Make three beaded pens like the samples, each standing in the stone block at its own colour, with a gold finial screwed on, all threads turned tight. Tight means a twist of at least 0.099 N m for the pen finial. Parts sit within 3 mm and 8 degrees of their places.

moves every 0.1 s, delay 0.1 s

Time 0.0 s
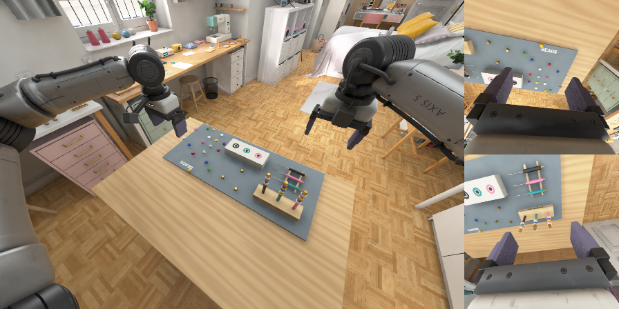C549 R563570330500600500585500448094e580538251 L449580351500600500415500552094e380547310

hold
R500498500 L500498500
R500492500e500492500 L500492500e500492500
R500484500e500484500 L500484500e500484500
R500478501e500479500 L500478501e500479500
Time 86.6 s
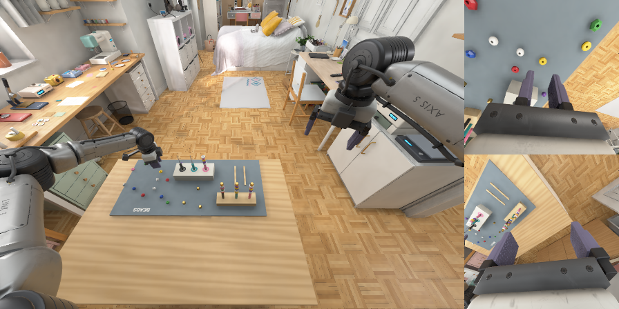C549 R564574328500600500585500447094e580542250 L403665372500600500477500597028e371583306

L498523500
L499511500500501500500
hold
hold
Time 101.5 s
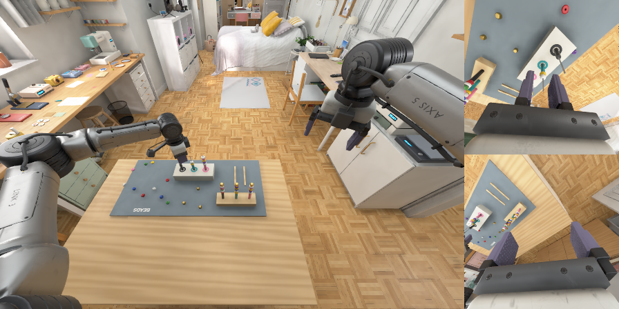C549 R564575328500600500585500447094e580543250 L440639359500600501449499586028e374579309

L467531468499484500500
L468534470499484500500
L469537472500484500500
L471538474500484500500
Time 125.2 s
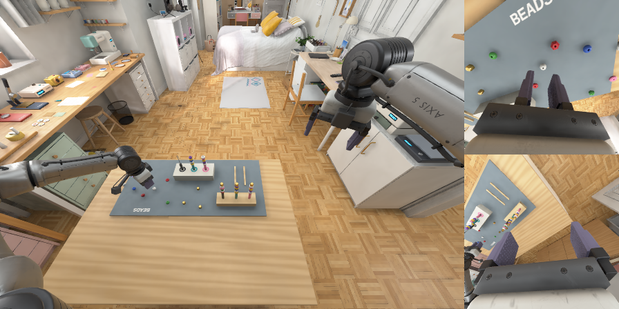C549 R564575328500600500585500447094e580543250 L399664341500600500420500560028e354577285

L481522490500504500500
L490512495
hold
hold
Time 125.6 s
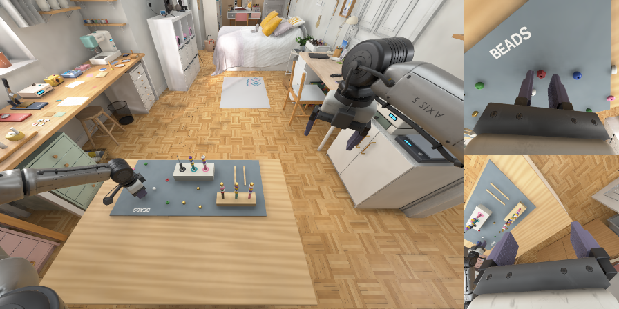C549 R564575328500600500585500447094e580543250 L392671338500600500423500564028e353577284

hold
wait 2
L501506500
L501512500
L501514500
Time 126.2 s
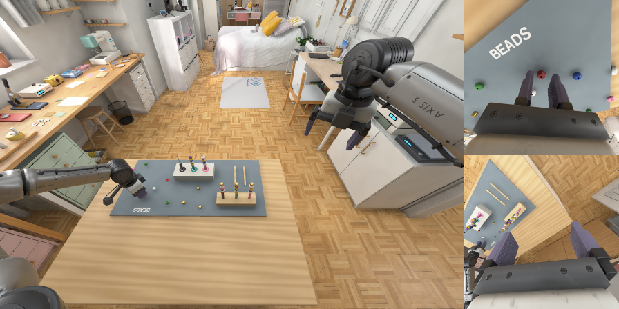C549 R564575328500600500585500447094e580543250 L392673338500600500423500564028e354578285

L500513499
hold
L500502500
hold
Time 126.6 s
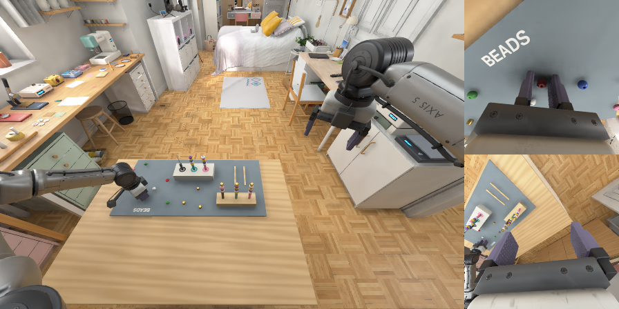C549 R564575328500600500585500447094e580543250 L392677338500600500423500564028e355579287

L500500500500500500484
L500500500
hold
hold
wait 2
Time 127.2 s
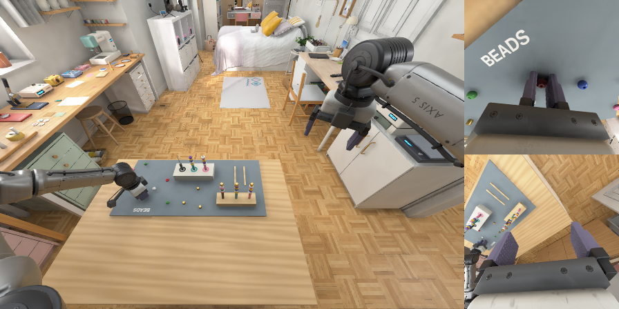C549 R564575328500600500585500447094e580543250 L392677338500600500423500564015e355579287

hold
L500500500500500500496
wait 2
L504489503500502500500
L509477506500504500500
L517468512500505500500
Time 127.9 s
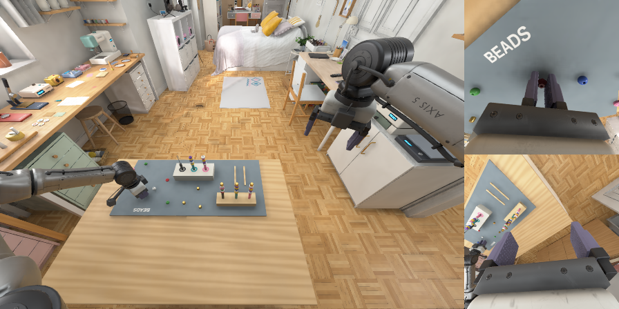C549 R564575328500600500585500447094e580543250 L394672339500600500425500566015e354578286

L525463519500507500500
L531461523500508500500
L533463524500508500500
L534465525500508500500
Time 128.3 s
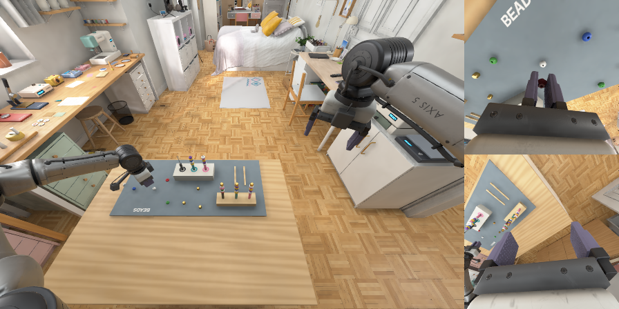C549 R564575328500600500585500447094e580543250 L407656348500600500433500574015e357578291

L535467526500508500500
L537468527500508500500e522500528
L538469527500508500500e525497530
L537473527500507500500
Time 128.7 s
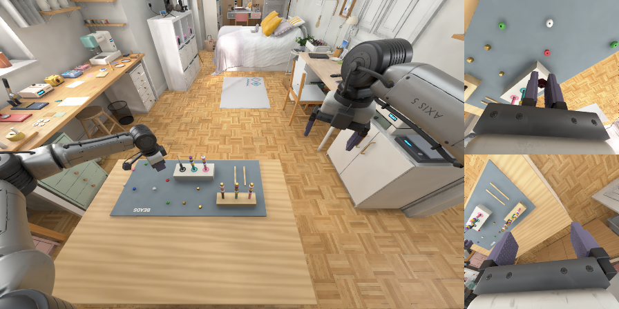C549 R562571327500600500585500448094e579539248 L421638357500600500442500581015e365575300

L535477526500507500500
L528486520500506500500
L520494514500504500500
L509500507
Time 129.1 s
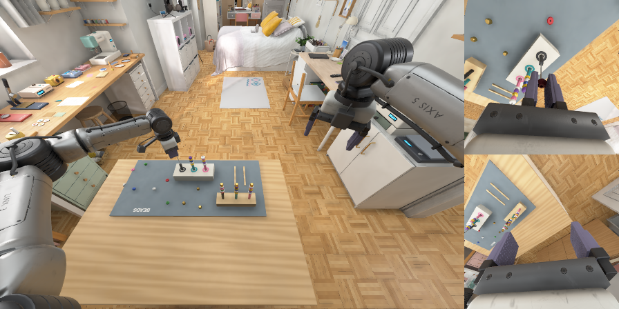C549 R564575328500600500585500447094e580543250 L435635369500600500449500586015e377579312

L502502502
hold
hold
L500501500
hold
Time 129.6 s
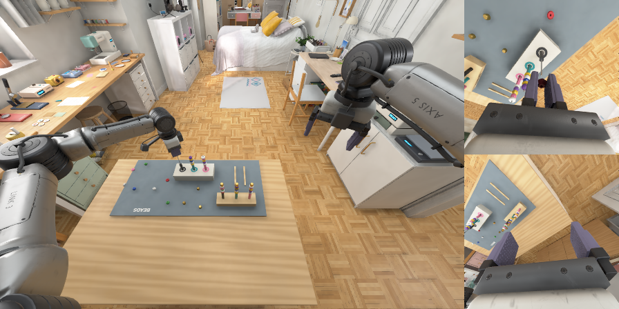C549 R564575328500600500585500447094e581543250 L436635369500600500450500586015e378579312

hold
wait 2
L500504499
L500508499
L500511499
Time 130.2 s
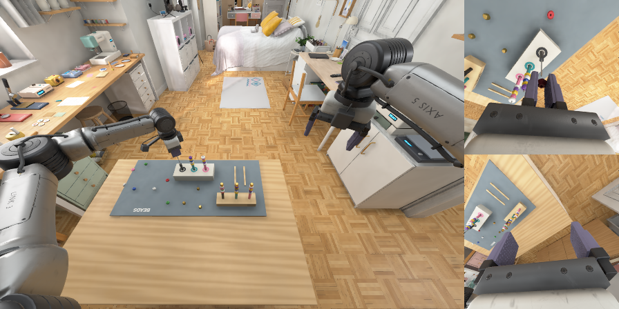C549 R564575328500600500585500447094e580543250 L436637369500600500450500586015e378579312

L500515500
L500523500
L500530500
L500531500
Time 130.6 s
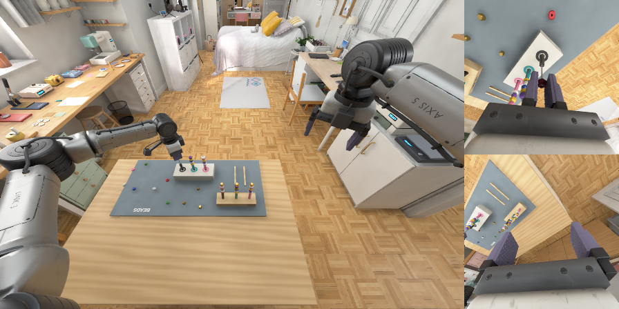C549 R564575328500600500585500447094e580543250 L436645369500600500450500586015e379582313

L500526501501500500513
L500515501
hold
L500500500
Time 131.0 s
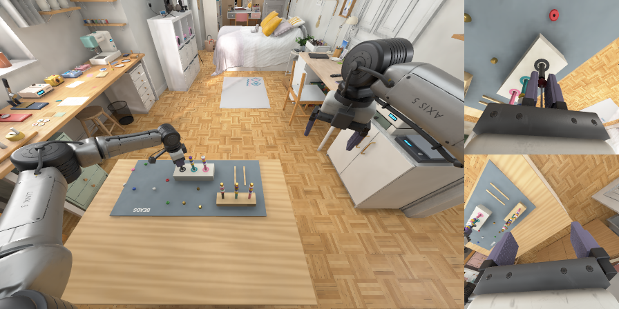C549 R564575328500600500585500447094e580543250 L436654369500600500450500586015e380585313

hold
hold
hold
hold
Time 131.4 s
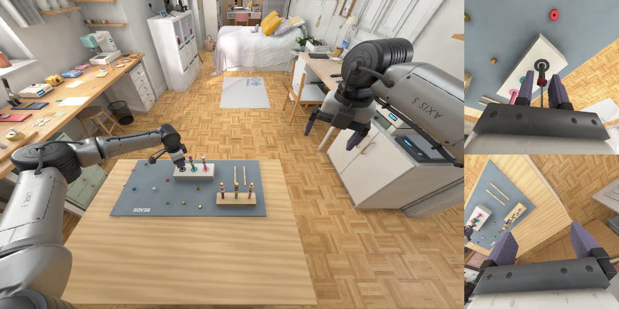C549 R564575328500600500585500447094e580543250 L436654369500600501450500586028e380585313

L500490500
L499480500
L498477500500501500500e496491498
L495480499e495491497
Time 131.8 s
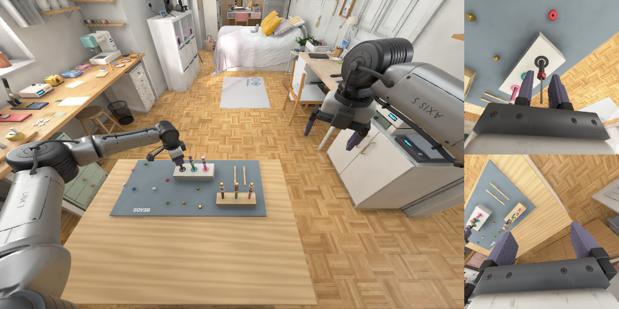C549 R563575328500600500585500447094e581543250 L435647369500600501450499587028e379582313

L483490496499503500500
L470502494500506500500
L459511491500508500500
L453514490500509500500
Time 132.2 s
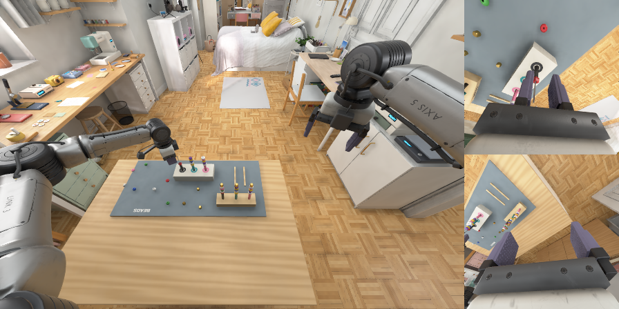C548 R562572327500600500585500448094e579539248 L421644364500600500456500590028e370577304

L451516490500509500500
L450517490500509500500
L450518490500509500500
L451518490500509500500
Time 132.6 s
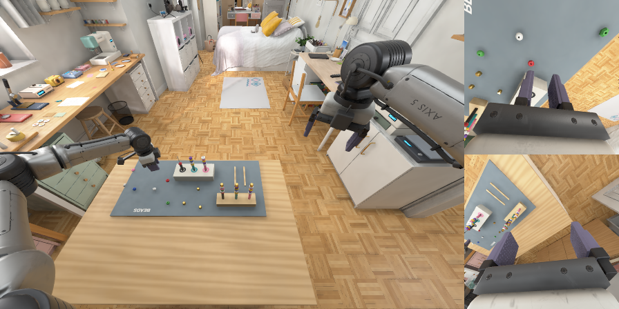C549 R562572327500600500585500448094e579539248 L400651360500600500469500595028e360576294

L452518490500509500500
L452519490500509501500
L452519490500509500500e490499485
L452520490500509500500e492500487
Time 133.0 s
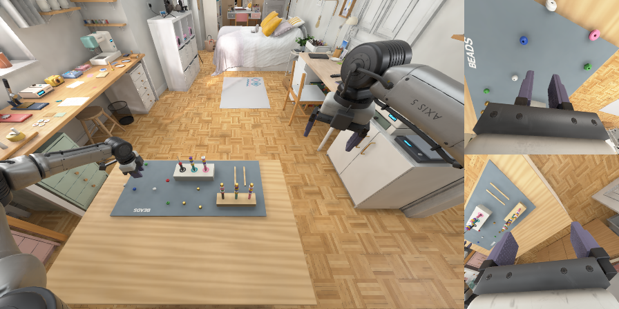C549 R562572327500600500585500448094e579539248 L379659355500600500483500599028e355575287

L452520490500509500500e494500490
L455520491500509500500e497500494
L464518493501508501500e499501497
L474514495501506501500e500502500
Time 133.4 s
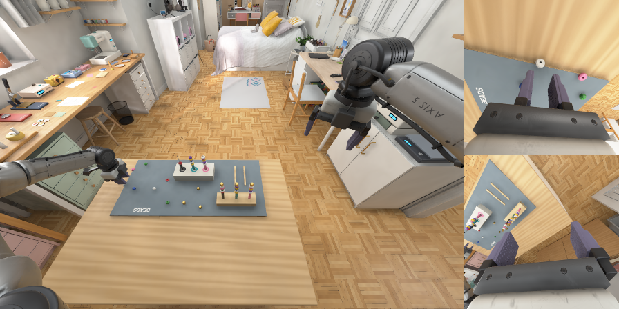C549 R564575328500600500585500447094e580543250 L362671354500600500496500600028e354578287

L486508497
L496505499
hold
hold
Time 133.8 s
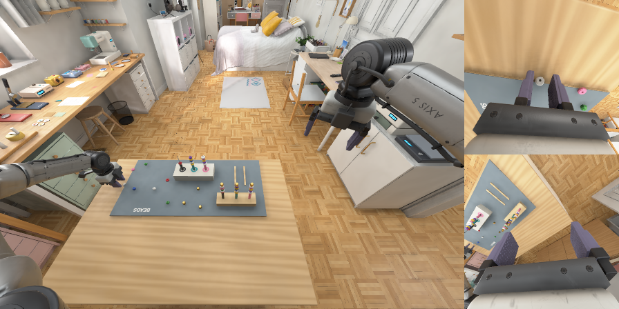C549 R564575328500600500585500447094e580543250 L358674353500600501499499600028e355579287

hold
hold
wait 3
L498507500
L496513500
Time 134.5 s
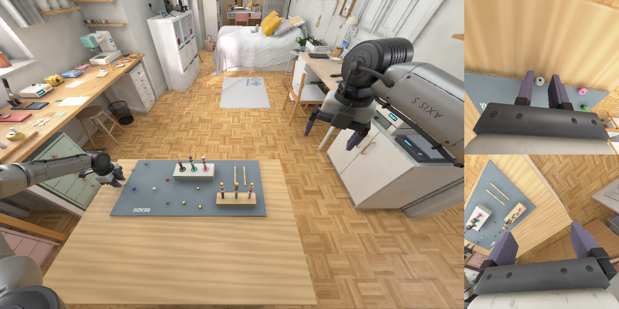C549 R564575328500600500585500447094e580543250 L358674353500600501499499600028e355579287

L498514499
L501511499500501500500
L501506500
L500502500500500500500
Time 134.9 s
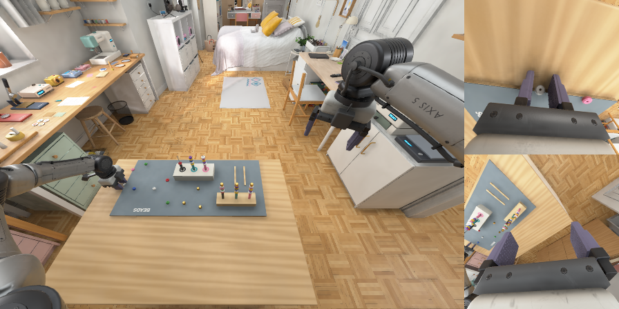C549 R564575328500600500585500447094e580543250 L358679353500600501500499600028e357581290

hold
L500500500500500500485
hold
hold
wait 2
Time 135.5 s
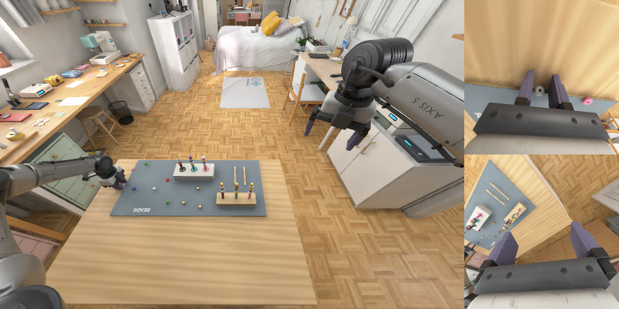C549 R564575328500600500585500447094e580543250 L358679353500600501500499600023e357581290

hold
hold
hold
L500489500500501501495
L503479501500503503500
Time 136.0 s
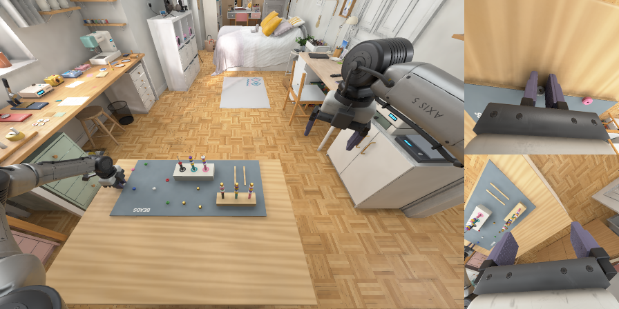C549 R564575328500600500585500447094e580543250 L358679353500600500500500600017e356580289

L510474503500507507500
L519474505500512510500
L525475507501514512500
L527478508502513513500
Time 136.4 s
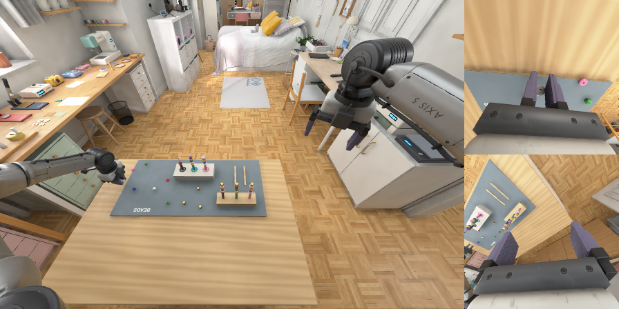C549 R564575328500600500585500447094e581543250 L364668355488599502513500599017e354578286

L528479508503513512500
L530480508503513512500
L530482508504513512500
L531482509504514511500
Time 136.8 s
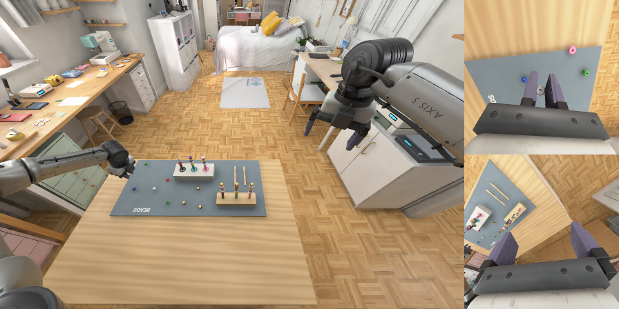C549 R564575328500600500585500447094e580543250 L376658358471595510532500595017e356578289

L531482509505514511500
L531483509505513511500
L532483510506513511500
L532484510507513511500
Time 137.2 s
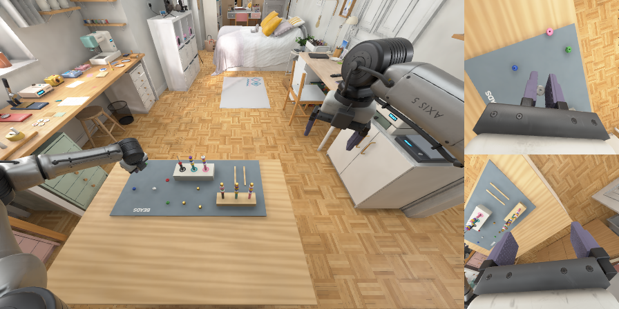C549 R564575328500600500585500447094e580543250 L390651362459588525551500586017e360580294

L532484510507514510500
L533484510508514509500
L533484510508513509500e512502515
L533484510509513509500e514501515
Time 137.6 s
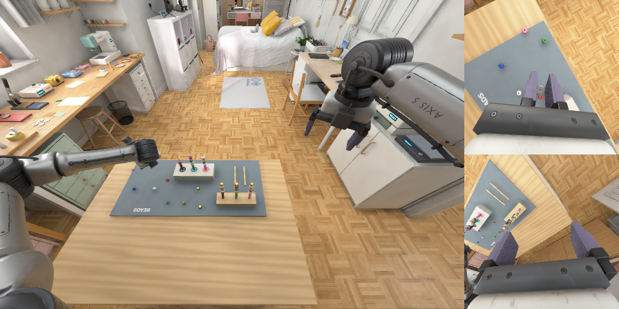C549 R564575328500600500585500447094e580543250 L404643366453577544568499573017e365581300

L534484510509514508500e515502515
L534486510509513508500
L535486510510513508500
L535486510510513507500
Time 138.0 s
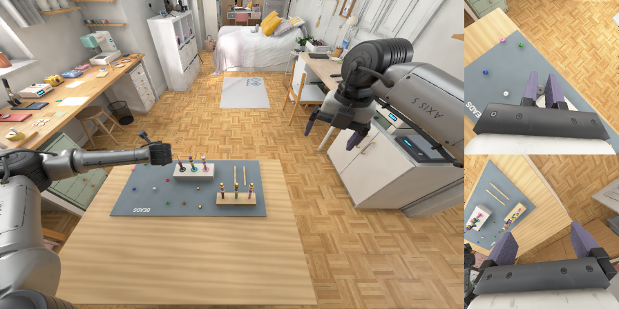C549 R564575328500600500585500447094e580543250 L419637371455564563581500558017e371583307

L531488509509512505500
L525490507508510504500
L514496504505506502500
L504501501
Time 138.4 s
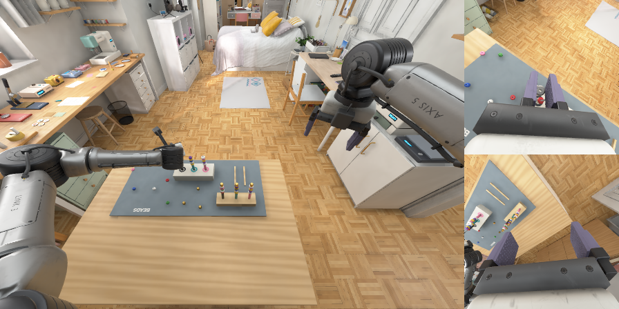C549 R564575328500600500585500447094e580543250 L431632374462552577590500544017e376584310

L500502500
hold
hold
hold
hold
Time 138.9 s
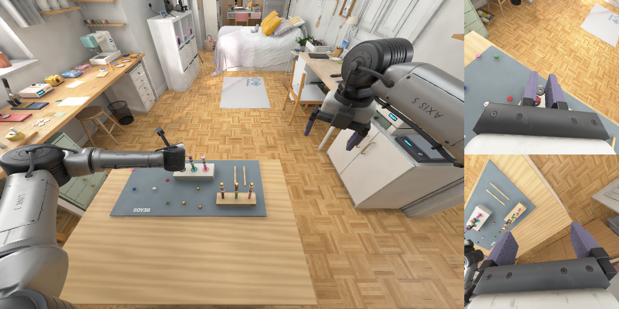C549 R564575328500600500585500447094e580543250 L432632374463551577590500544017e376584310

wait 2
L502502498
L505503496
L506504495
L506504495
L503504497
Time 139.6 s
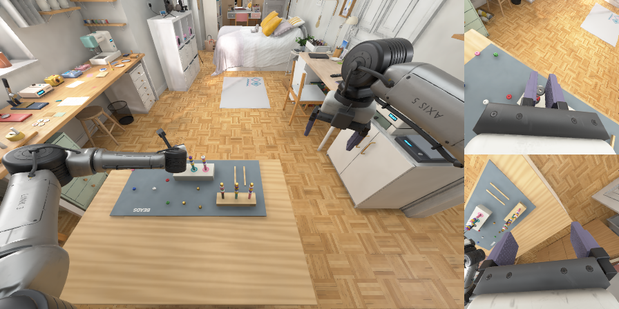C549 R564575328500600500585500447094e581543250 L434634373463551577590500544017e378585311

L501504499
L500507500
L500511500
L500518500
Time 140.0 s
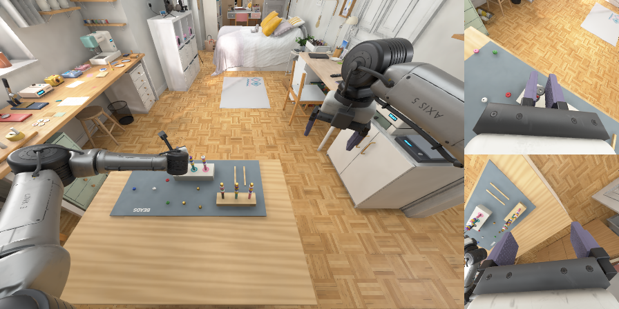C549 R564575328500600500585500447094e581543250 L434636372463551577590499544017e378586312

L500523500
L500524500
L500520500500500500511e507504504
L500511500
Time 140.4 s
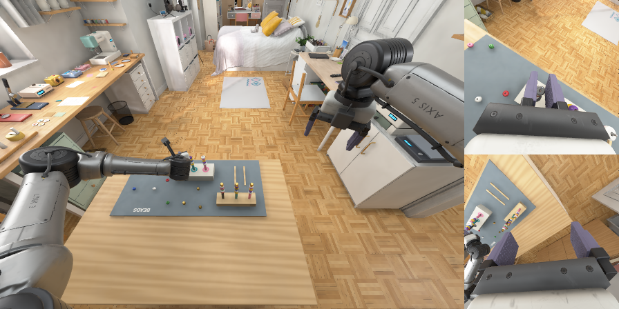C549 R564575328500600500585500447094e580543250 L434646372462551577590500544017e381589313

L500503500
hold
hold
hold
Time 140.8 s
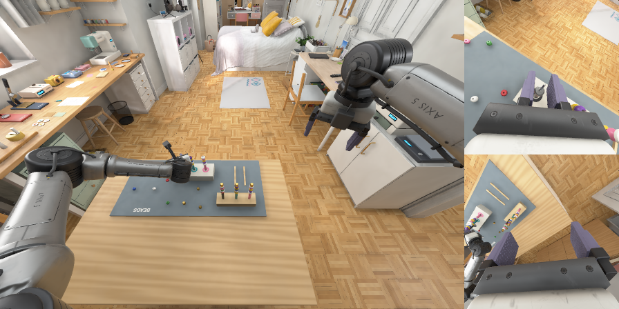C549 R564575328500600500585500447094e581543250 L434648372462551577590500544028e381589313

hold
L500500500
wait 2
L504493493
L507486484499499500500
L508485477493497497500
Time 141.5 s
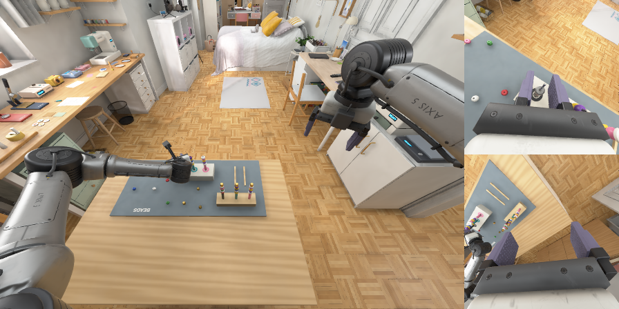C549 R564575328500600500585500447094e581543250 L435646370462551577590500544028e381588313

L506490474487494493500
L501497471485493492500
L497504469485492491500
L494512470485492491500
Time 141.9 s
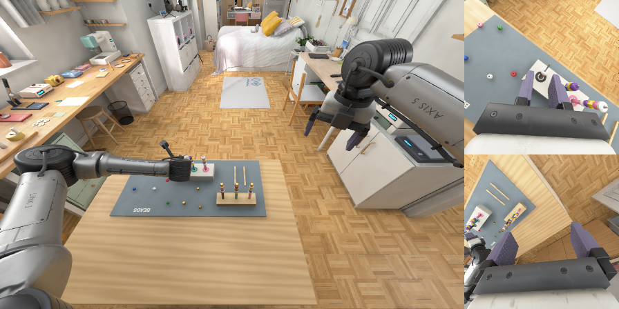C549 R564575328500600500585500447094e581543250 L437643358462568563586500551028e378586311

L492516472485492490500
L491518474486492490500
L491520475486493490500
L490522477486493489500
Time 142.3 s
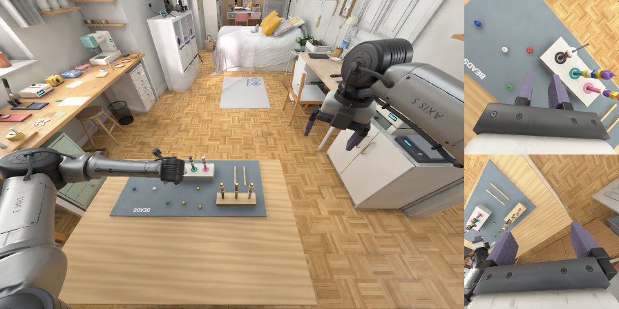C549 R564575328500600500585500447094e581543250 L433650346467584542579500561028e372586307

L490522479487492488500
L489522480487492488500
L490522480487493488500
L490523481488493488500
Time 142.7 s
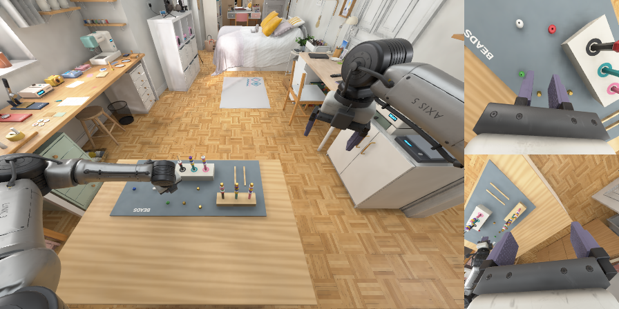C549 R564575328500600500585500447094e581543250 L429659337480596521571500570028e366584301

L491523483489492488500
L492523485489493488500
L494521488490494489500
L497512494495497493500
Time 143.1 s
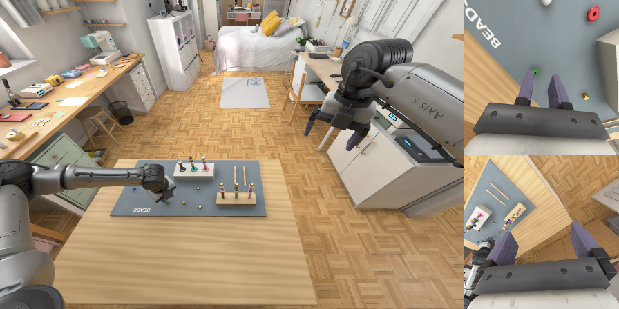C549 R564575328500600500585500447094e581543250 L425670330496600503563500577028e362584297

L499503498
L500500500
hold
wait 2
L500506499
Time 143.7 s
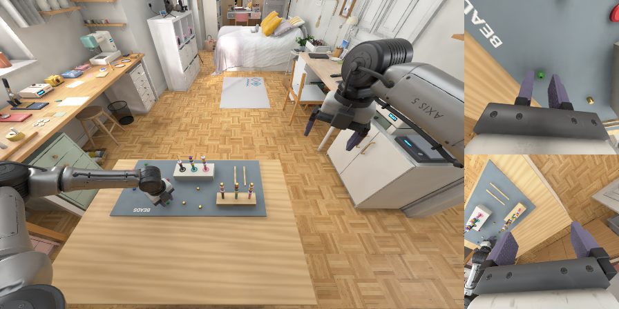C549 R564575328500600500585500447094e581543250 L425672329500600501562499578028e362584296

L501512499
L501514499
L501512499
L500508500
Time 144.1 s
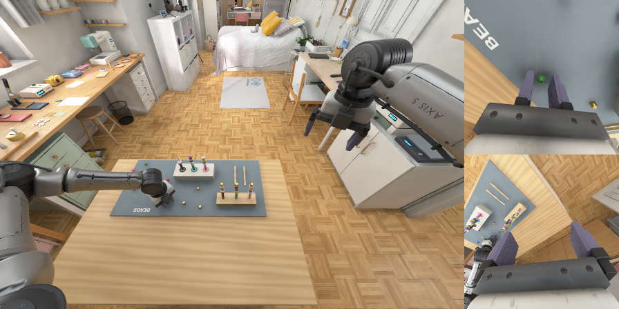C549 R564575328500600500585500447094e581543250 L425676328500600501562499578028e363586298

hold
L500500500
L500500499500500500484
L500500500
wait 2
